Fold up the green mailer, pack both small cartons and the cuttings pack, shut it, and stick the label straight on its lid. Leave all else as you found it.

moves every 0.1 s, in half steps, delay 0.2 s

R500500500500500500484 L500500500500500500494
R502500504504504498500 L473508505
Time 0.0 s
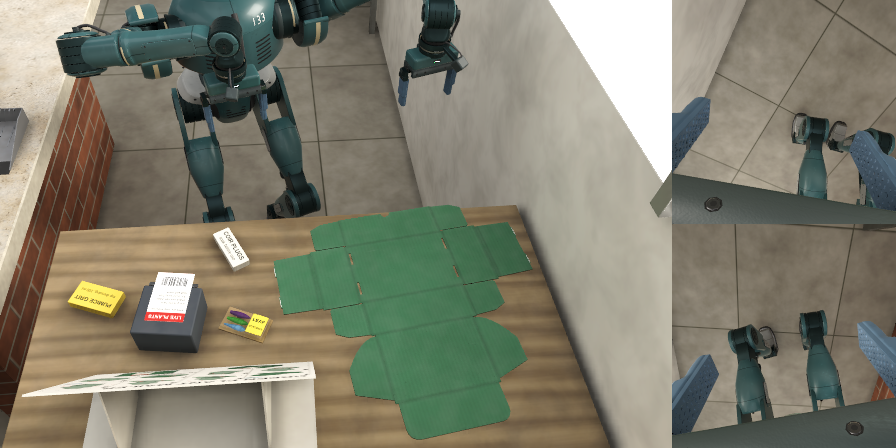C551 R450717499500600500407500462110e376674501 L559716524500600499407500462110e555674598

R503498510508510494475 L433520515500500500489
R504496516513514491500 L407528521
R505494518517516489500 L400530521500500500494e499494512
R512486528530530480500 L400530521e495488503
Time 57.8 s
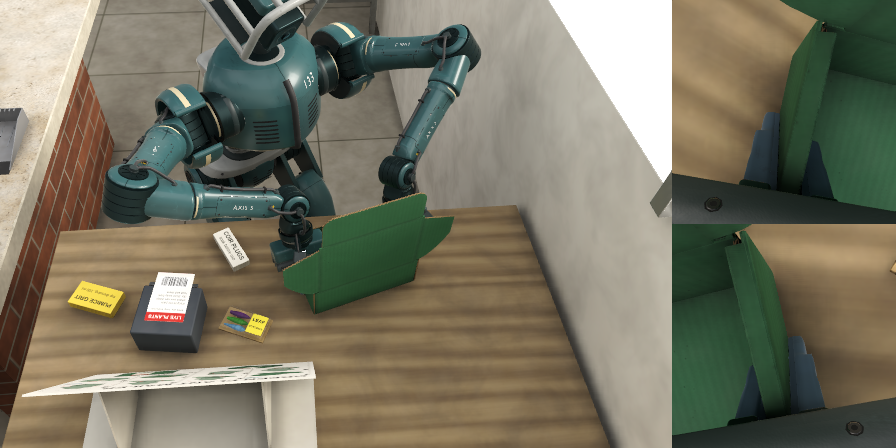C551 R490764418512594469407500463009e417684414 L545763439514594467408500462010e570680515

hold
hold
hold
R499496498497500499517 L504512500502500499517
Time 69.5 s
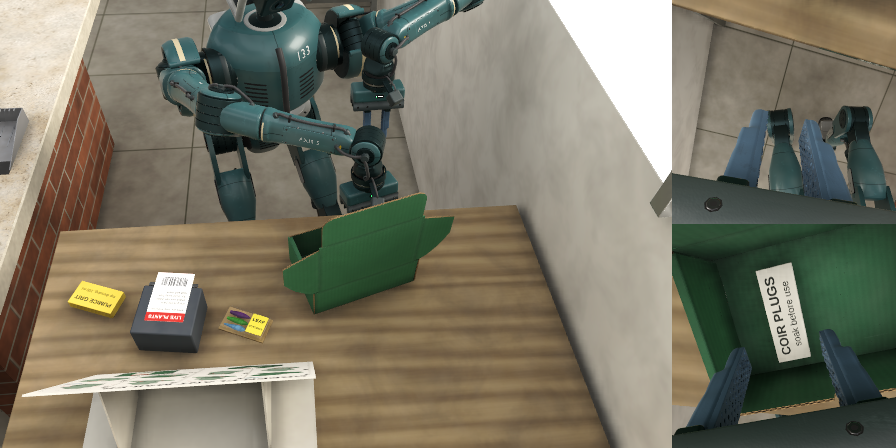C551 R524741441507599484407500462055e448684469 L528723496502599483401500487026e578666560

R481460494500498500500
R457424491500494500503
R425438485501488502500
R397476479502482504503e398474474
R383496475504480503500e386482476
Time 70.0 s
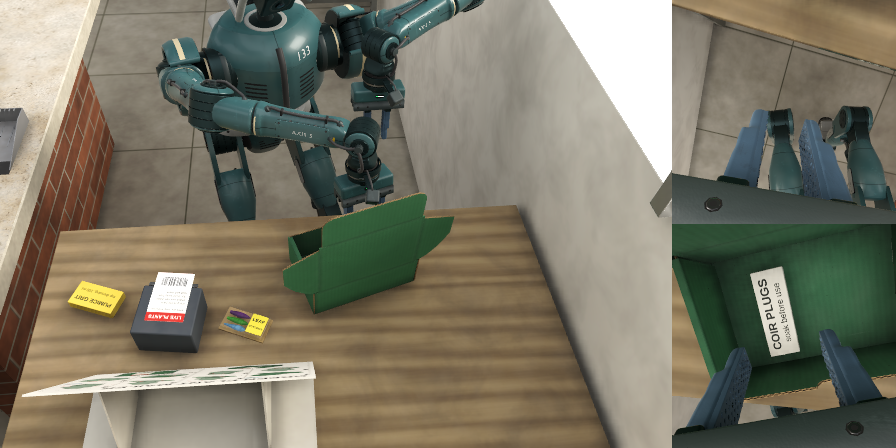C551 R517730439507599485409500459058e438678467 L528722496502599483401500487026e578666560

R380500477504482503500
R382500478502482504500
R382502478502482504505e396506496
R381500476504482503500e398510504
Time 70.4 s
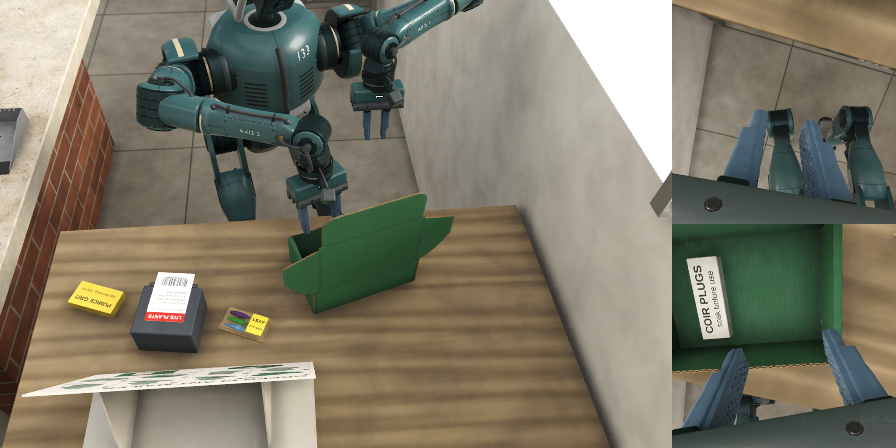C551 R491729434507599487416499446060e412677463 L528723496502599483401500487026e578666560

R381500476505480504500e401516509
R382500478503480505500e408518514
R382500478502482504504e411520519
R383500475502482504500e417524523
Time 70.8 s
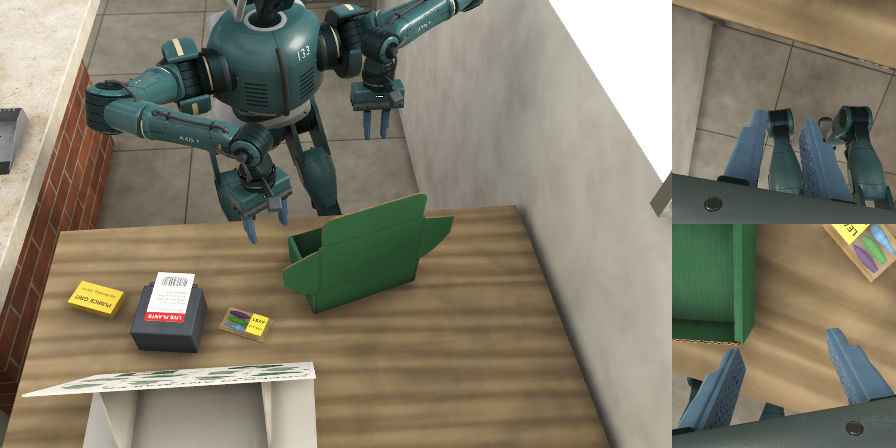C551 R465729429506599491425499434065e390680465 L528722496502599483401500487026e578666560

R383500475502482504500e425526525
R382500478504482503500e430524530
R381500476502482504504
R383500475502482504500
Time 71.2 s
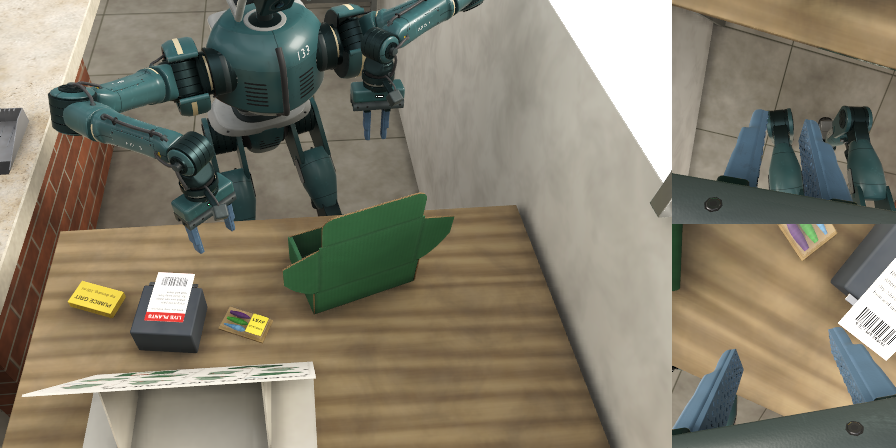C551 R439729424506600493435499424069e372685471 L528723496502599483401500487026e578666560

R383500475503482505500
R381500476503480505500
R381500476502480504504e463518528
R384500477502482504500e472512524
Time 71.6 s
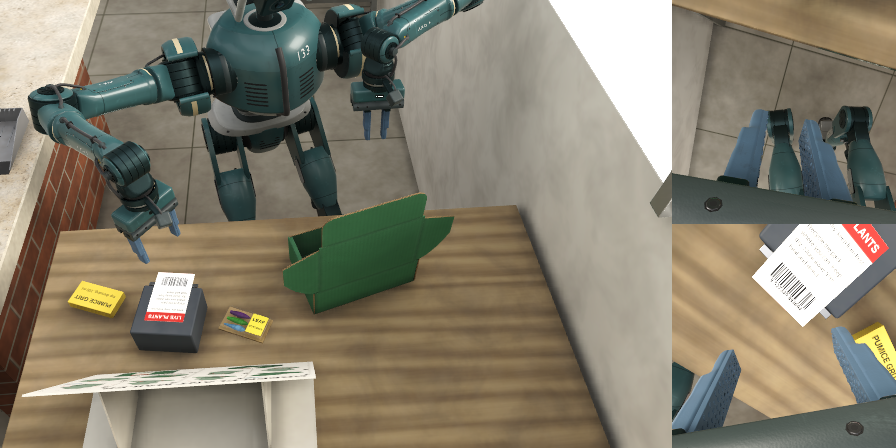C551 R412729419504600496446499416073e361692477 L528723496502599483401500487026e578666560

R386504476502482504500e478514518
R396526478502480504500e482516514
R412552483503478505500e485522510
R449576488501480506500
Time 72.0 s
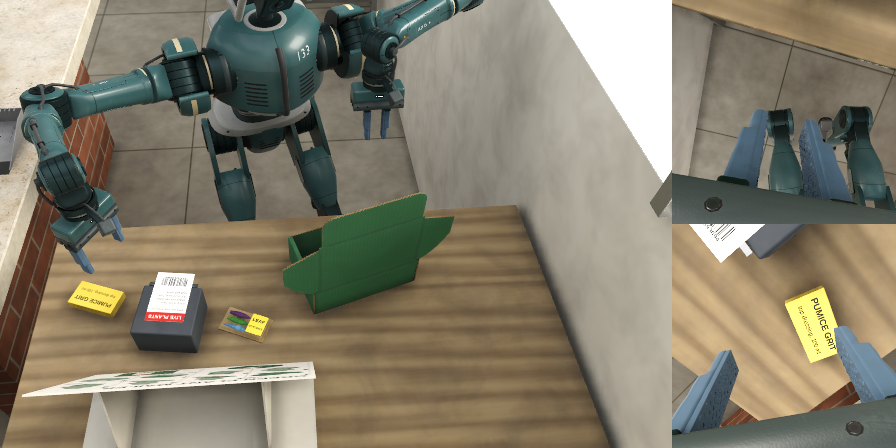C551 R386730414503600499459500409077e355695482 L528722496502599483401500487026e578666560

R484590495500484504500
R500560500
R501520502500498500500
hold
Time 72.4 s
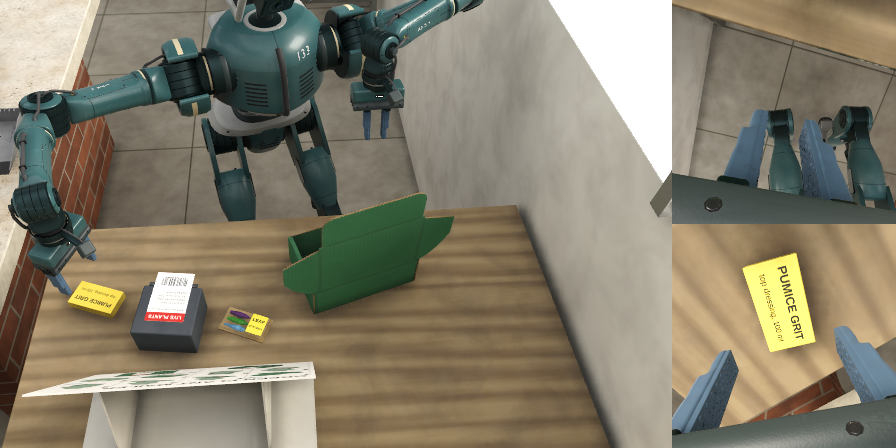C551 R377747412500600500472500404077e353701483 L528723496502599483401500487026e578666560

hold
hold
hold
R501498497
hold
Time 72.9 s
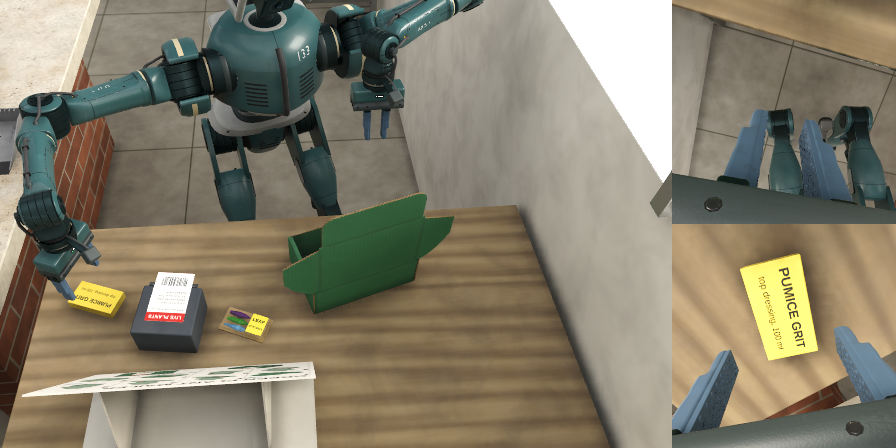C551 R377748412500600500472500404077e353701483 L528723496502599483401500487026e578666560

R502500499
hold
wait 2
R511536499500498500497
R518568500
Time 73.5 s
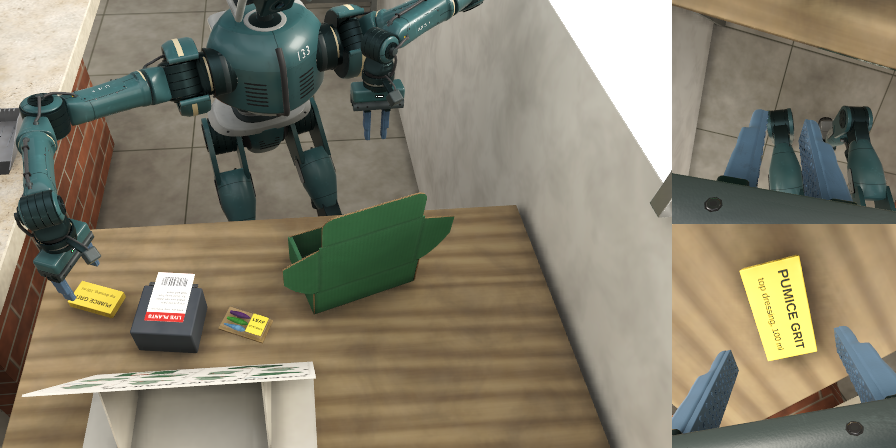C551 R377748412500600500472500404077e353701483 L528723496502599483401500487026e578666560

R513564500500500500497
R504546500
R502540499500500500497
R500536500
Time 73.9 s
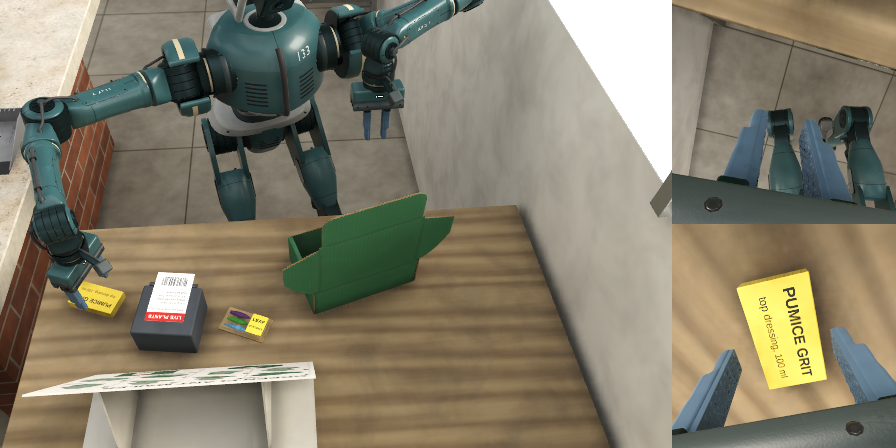C551 R380759412500600500473500404071e353704482 L528723496502599483401500487026e578666560

R500522500
hold
hold
R500498500499500498497
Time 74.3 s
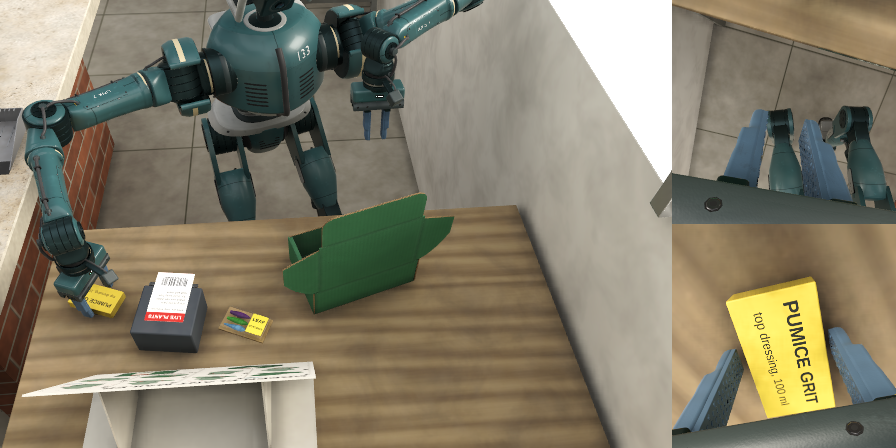C551 R380766412500600500473500404068e353705482 L528723496502599483401500487026e578666560

hold
R500500500500500500497
hold
R500500500500500500497
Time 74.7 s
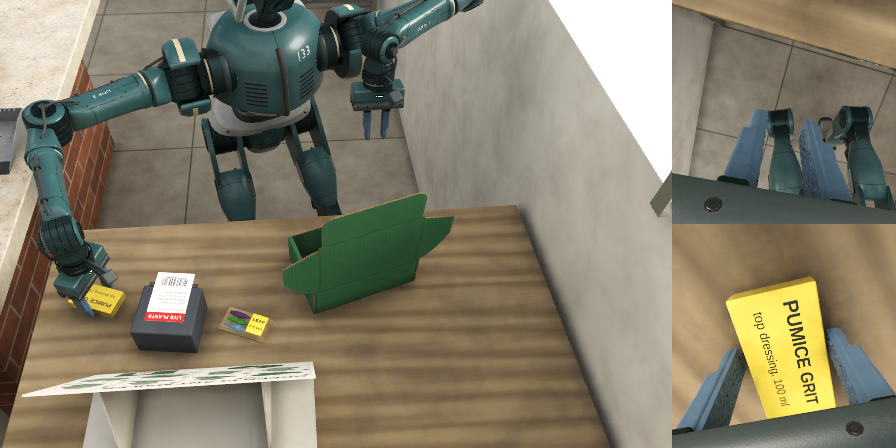C551 R380765412500600500473500404062e353705482 L528723496502599483401500487026e578666560

Re502490499
R500500500500500500497
hold
R500500500500500500497
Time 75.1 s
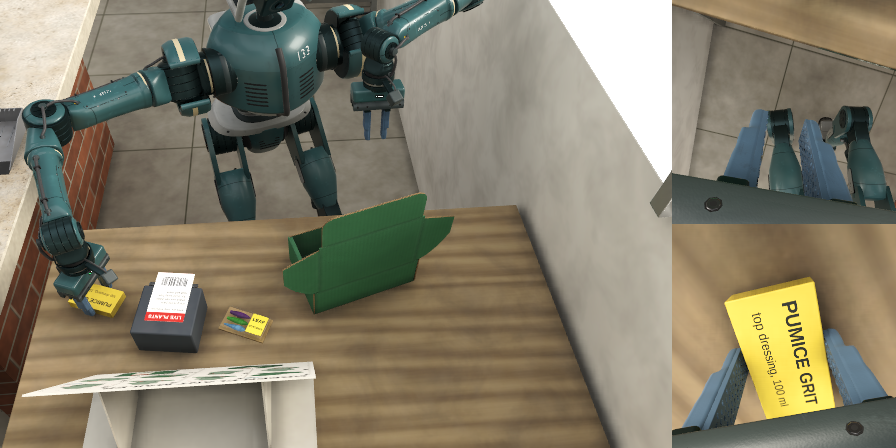C551 R380765412500600500473500404056e353704482 L528723496502599483401500487026e578666560

hold
R500496500
R500468500
R500442500
R498456501
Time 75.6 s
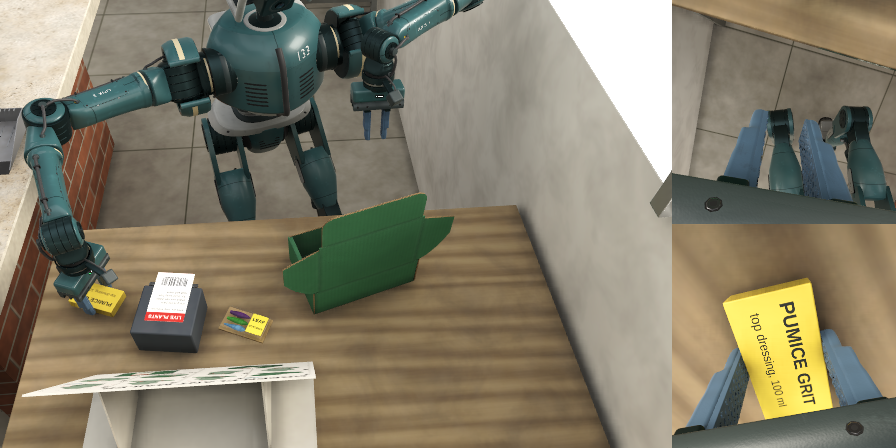C551 R380764412500600500473500404055e353703482 L528723496502599483401500487026e578666560

R500484500
hold
hold
R527458504501506502500
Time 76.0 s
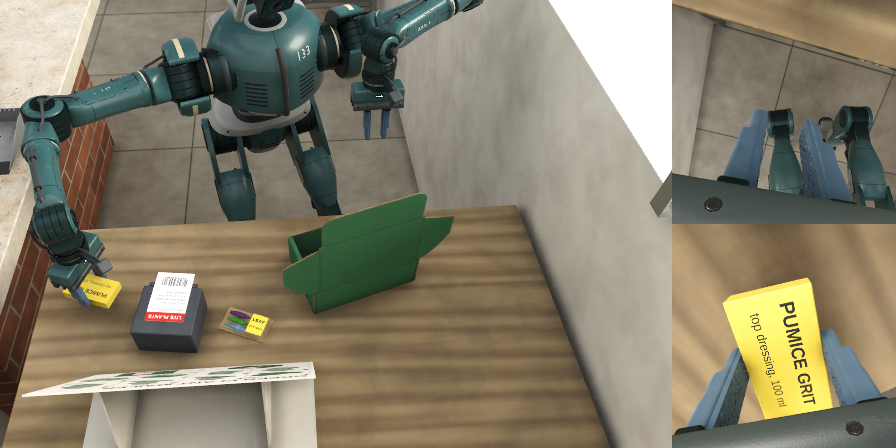C551 R380757412500600500473500404055e353702482 L528723496502599483401500487026e578666560

R555418510501512502500
R574410511500514500500
R583428513500516500500
R599458516500520500500e533468476
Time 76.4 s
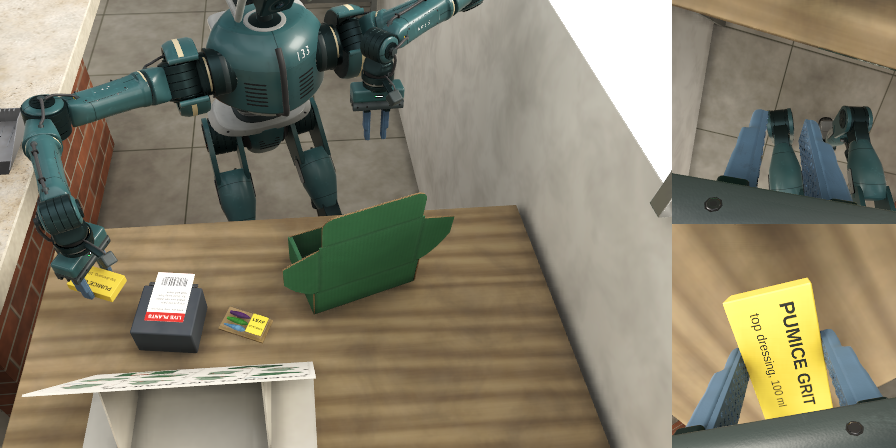C551 R388745413500600500467500406055e356698480 L528723496502599483401500487026e578666560

R609484518500522500500e538470473
R613498518502524499500e545474470
R614502519502524499500e551476469
R616500519500524500500
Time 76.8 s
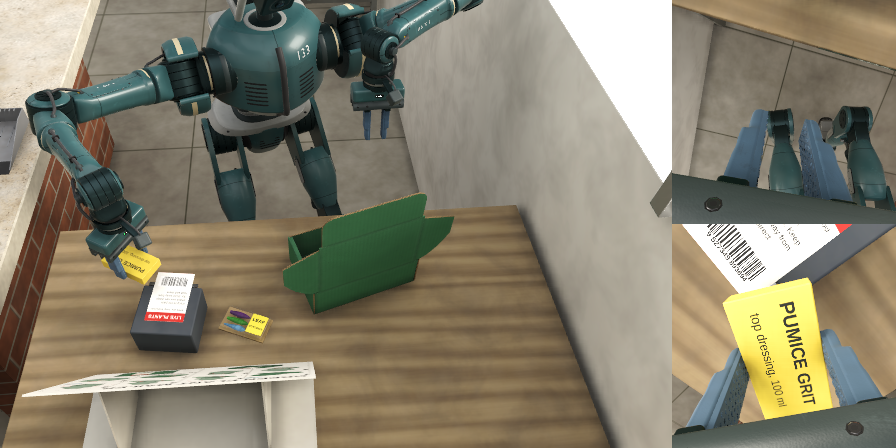C551 R410738416500600500453500412055e365691474 L528723496502599483401500487026e578666560

R614500519500524500500
R614500519501522497500
R614500519501522497500e576478472
R616500519500524500500e582478475
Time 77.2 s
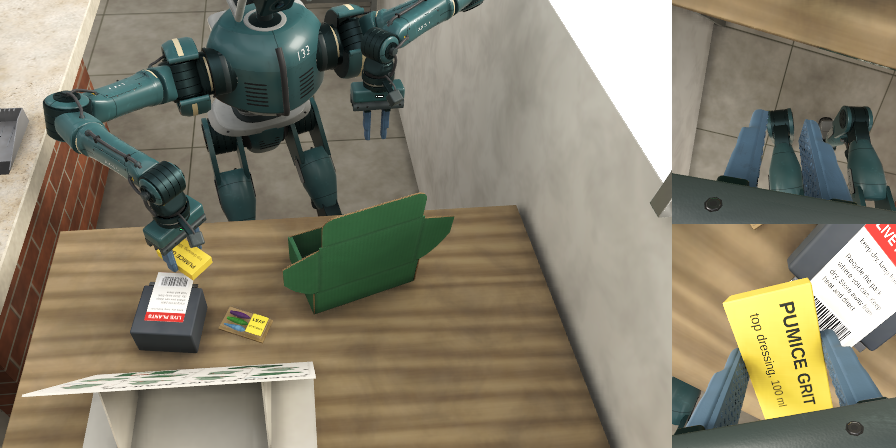C551 R436738421499600500438500422055e379687466 L528723496502599483401500487026e578666560

R613500518500524500500e587484477
R613502518500524500500e590488482
R614500519500524500500e596490488
R616500519499522498500e598494494
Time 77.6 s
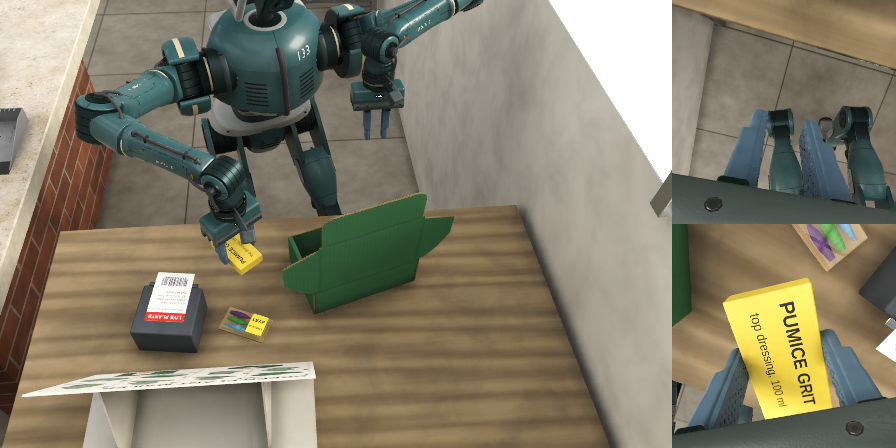C551 R461738425499600500424500434055e399683461 L528722496502599483401500487026e578666560

R615500517499522498500e601500499
R613500518500524500500e607502507
R611504519500524500500e608508513
R600526513499520498500e593522514
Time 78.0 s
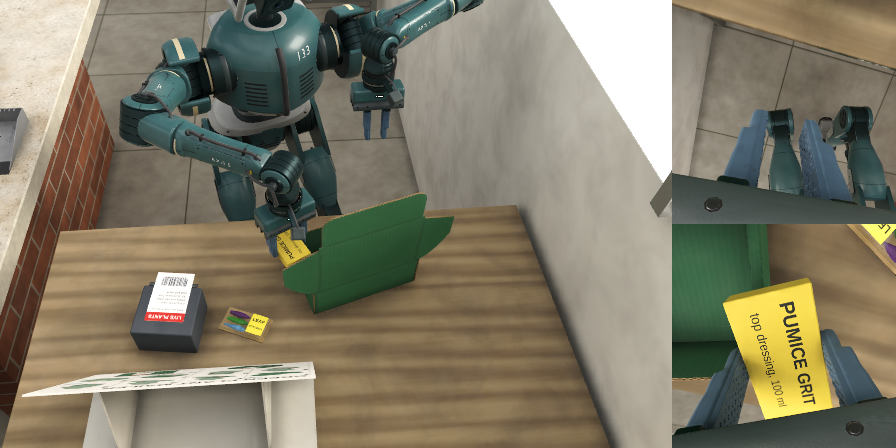C551 R487738429500600500414500449055e423683461 L528722496502599483401500487026e578666560

R582554509499516498500e578536511
R546584501e547546500
R515600494500502500500e516550492
R501580493e503538492
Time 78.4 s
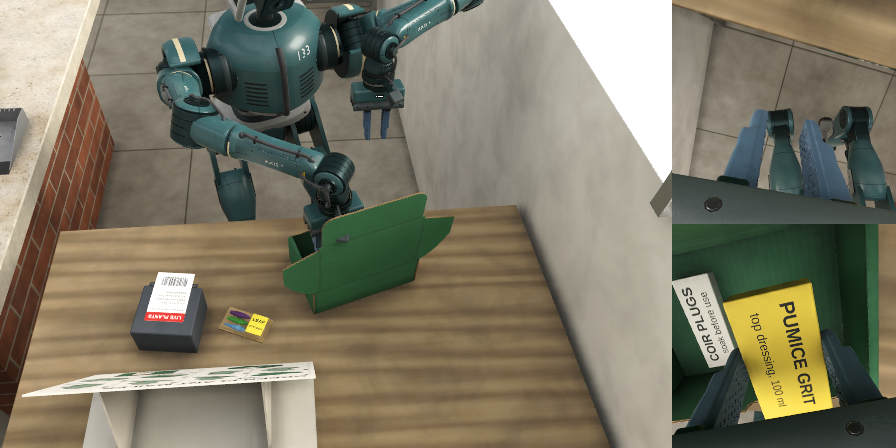C551 R508746432500600500408500462055e440690463 L528722496502599483401500487026e578666560

R498548496
R500530500
R500526500500500500516
R500518500
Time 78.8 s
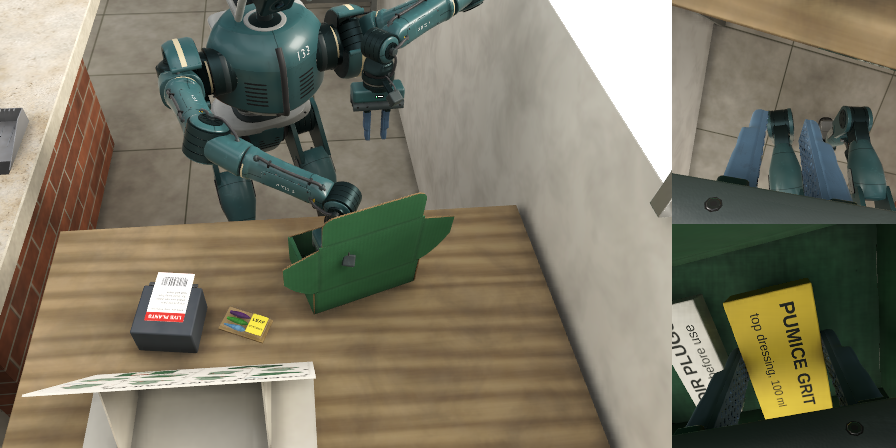C551 R508762431500600500407500462055e441696462 L528723496502599483401500487026e578666560

hold
hold
R498492501
R496452505
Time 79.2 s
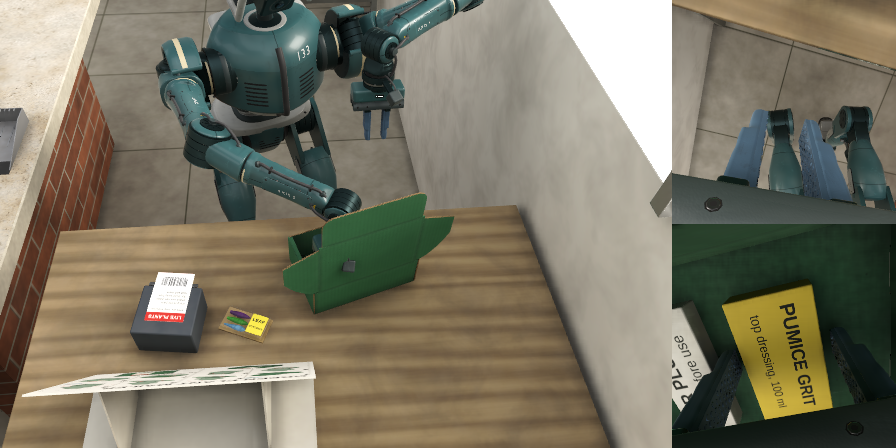C551 R508765431500600500407500462071e441698462 L528722496502599483401500487026e578666560

R496410509
R495394512e489444513
R495402512e492448515
R497440508e495468512
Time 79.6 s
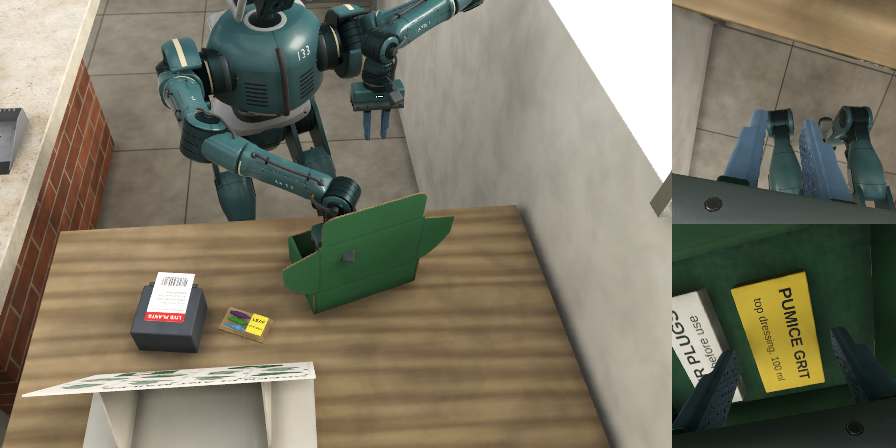C551 R508751432500600500407500462071e439689463 L528722496502599483401500487026e578666560

R499480503
R499500498500500500500
hold
hold
